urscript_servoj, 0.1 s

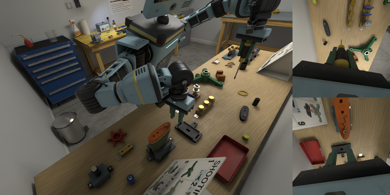R joints 103 85 -70 124 96 -100 142, 359 -415 182, 0 0 -100, -97 22 0, 28. L joints 140 5 -103 64 -60 94 122, 529 4 313, 0 -1 -100, -90 44 0, 29. Torso joints 451. Base. Camera 483 -773 619, -46 61 -65, 84 53 -9
servoj([1.8011, 1.4893, -1.2172, 2.1597, 1.6790, -1.7512, 2.4735]) # right
rq_move(190) # right
servoj([2.4464, 0.0825, -1.7895, 1.1255, -1.0396, 1.6358, 2.1257]) # left
rq_move(188) # left
set_torso([0.451])
set_base([0.000, 0.000, 0.0000])

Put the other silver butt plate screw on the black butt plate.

servoj([1.7777, 1.6167, -1.2140, 2.1769, 1.6919, -1.7284, 2.4162]) # right
servoj([2.4457, 0.0815, -1.7900, 1.1217, -1.0401, 1.6371, 2.1231]) # left
rq_move(254) # left
